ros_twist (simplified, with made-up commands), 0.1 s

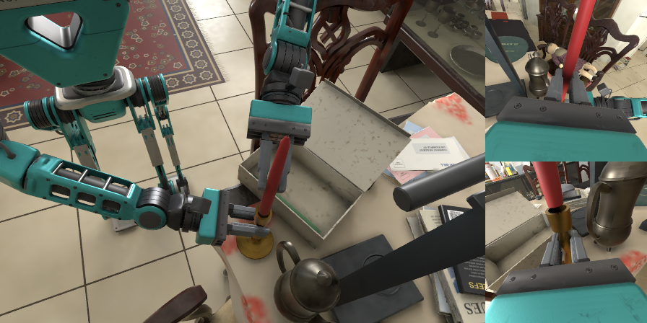R 562 273 110, 40 90 -20, 91 -40 0, 21. L 554 273 269, 84 -44 -30, -46 -89 1, 18. Camera 724 136 662, -47 24 -85, 36 93 6

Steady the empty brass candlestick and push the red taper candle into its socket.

right_twist: {linear: {x: 0.000, y: 0.000, z: 0.000}, angular: {x: 0.00, y: 0.00, z: 0.00}}
right_gripper: {position: 0.000}
left_twist: {linear: {x: 0.011, y: 0.002, z: -0.034}, angular: {x: 0.00, y: 0.00, z: 0.00}}
left_gripper: {position: 0.000}
